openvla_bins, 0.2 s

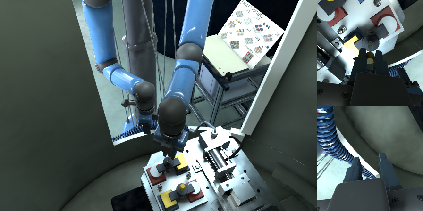R -46 94 1056, 2 64 77, -12 76 -63, 34. L 37 158 820, 0 64 77, -92 -29 24, 16. Base. Camera 1252, 0 -63 -78

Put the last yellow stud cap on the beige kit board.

129 128 123 126 128 128 91 138 112 134 114 127 131 18 128 128 128
